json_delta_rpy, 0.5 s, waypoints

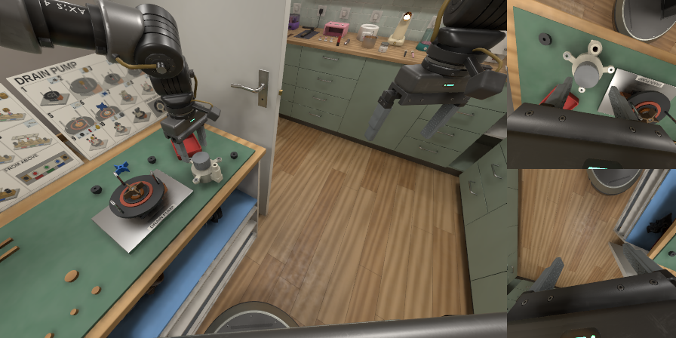R 425 -319 1124, 0 0 -100, 0 100 0, 110. L 551 141 988, 0 0 -100, -85 52 0, 68. Camera 129 -6 1361, 67 -4 -74, -6 -100 0

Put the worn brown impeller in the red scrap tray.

{"right": {"position": {"x": -0.3, "y": 1.0, "z": 0.5}, "rotation": {"roll": -0.1, "pitch": 0.0, "yaw": 0.0}}, "left": {"position": {"x": -77.1, "y": 107.7, "z": 37.8}, "rotation": {"roll": 0.5, "pitch": 0.1, "yaw": 28.4}, "grip": 0.40}}
